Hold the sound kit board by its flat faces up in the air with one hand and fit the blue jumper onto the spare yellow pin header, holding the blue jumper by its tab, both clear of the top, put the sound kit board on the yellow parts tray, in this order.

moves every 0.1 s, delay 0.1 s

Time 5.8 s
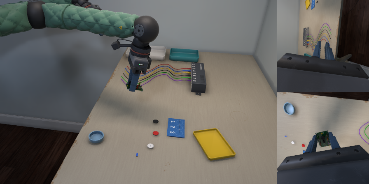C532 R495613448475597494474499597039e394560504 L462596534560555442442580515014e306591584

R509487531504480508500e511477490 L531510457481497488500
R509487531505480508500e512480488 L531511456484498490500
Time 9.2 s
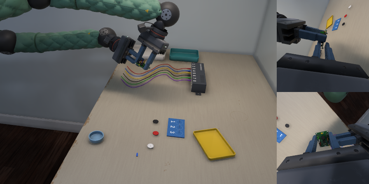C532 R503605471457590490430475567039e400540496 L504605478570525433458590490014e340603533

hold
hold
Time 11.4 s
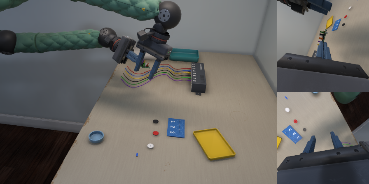C532 R504603440469595493417477551030e404528489 L504605478570525433454588485000e340603533

R494518450504489493500e514504486 L498498501489496511500
R494519451504489492500e514502485 L498497500487496512500
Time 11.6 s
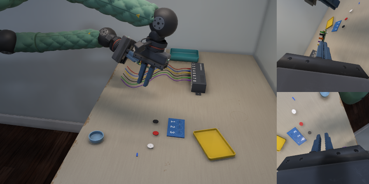C532 R504607429474596494412479543014e406527486 L504605478570525433449583477000e340603533

R494519451504488492500e515502483 L498497500487495513500
R495518451503488492500 L498497500487495513500
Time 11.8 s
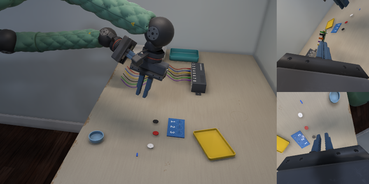C532 R503612419480598496408483535014e408525483 L504605478570525433442575468000e340602533

R495519451503489492500 L498497500487495513500
R495520454503489492500 L498497500488495512500
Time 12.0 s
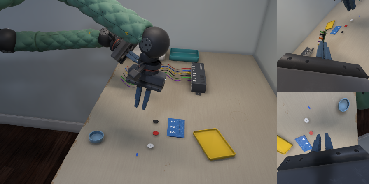C532 R502616408487599497404488526014e411524479 L504605478570525433436565458000e340602534

R495525459502489493500e519508478 L498496501488495512500
R496532465501490493500e519513479 L498497501487495513500
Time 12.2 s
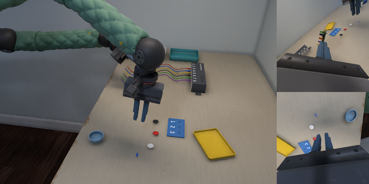C532 R501621398492600498402493517014e414524475 L504605478570525433433555450000e340601534

R497534477501493494500e516517484 L498497500487495513500
R498530488501495496500 L498498500487495512500
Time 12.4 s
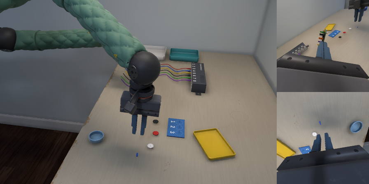C532 R501629391497600499401497510014e417526471 L504605478570526433430542443000e340600535

R498520495500497498500 L498497500487495512500
R498511498500498499500 L498497500487495513500
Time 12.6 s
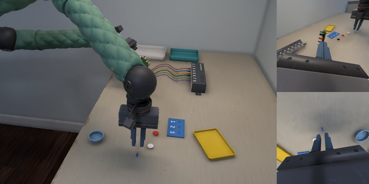C532 R501636390499600500400499507014e418528470 L504605478570525433429530437000e340600535

L498496500488496512500
R498499500 L498497500490496510500
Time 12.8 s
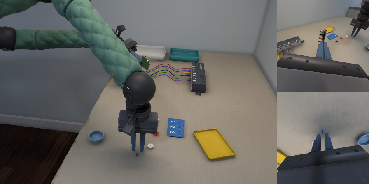C532 R501638389499600500400499506014e419528470 L504605479570526433429516432000e340599535

L498497499492497508500
L498497500494498506500
